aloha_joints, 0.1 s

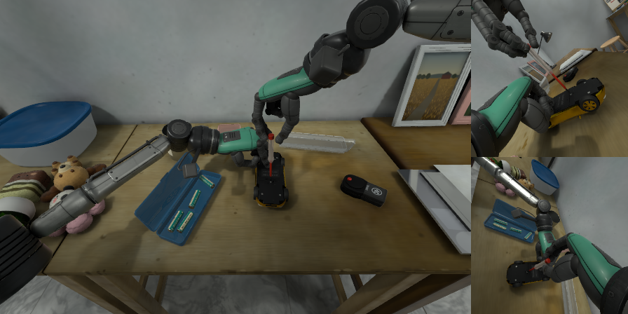R joints 134 41 -107 102 110 -50 -2, 555 -34 178, 0 0 -100, 52 85 0, 12, tips 15 34 124, 24 60 125, 7 61 125, -10 41 66, -22 39 59. L joints 69 31 -55 80 118 -48 -67, 605 -30 51, 11 -58 -81, -12 80 -59, 0, tips 21 -44 80, 17 -51 125, 6 -44 75, -10 -40 66, -22 -38 60. Torso joints 121. Base. Head 5 25. Camera 222 7 417, 74 7 -67, 8 -100 -2
[1.207, 0.540, -0.967, 1.402, 2.053, -0.831, -1.169, 0.00, 0.021, -0.044, 0.080, 0.017, -0.051, 0.125, 0.006, -0.044, 0.075, -0.010, -0.040, 0.066, -0.022, -0.038, 0.060, 2.330, 0.715, -1.862, 1.774, 1.920, -0.879, -0.027, 0.12, 0.015, 0.034, 0.124, 0.024, 0.060, 0.125, 0.007, 0.061, 0.125, -0.010, 0.041, 0.066, -0.022, 0.039, 0.059, 0.121, 0.000, 0.000, 0.000, 0.081, 0.429]

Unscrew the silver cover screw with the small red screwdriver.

[1.210, 0.541, -0.969, 1.406, 2.050, -0.830, -1.163, 0.00, 0.022, -0.044, 0.081, 0.016, -0.054, 0.125, 0.006, -0.044, 0.075, -0.010, -0.040, 0.067, -0.022, -0.038, 0.060, 2.457, 0.690, -1.976, 1.858, 1.739, -0.838, 0.416, 0.12, 0.015, 0.033, 0.124, 0.024, 0.060, 0.125, 0.007, 0.061, 0.125, -0.010, 0.040, 0.066, -0.022, 0.039, 0.059, 0.119, 0.000, 0.000, 0.000, 0.078, 0.429]
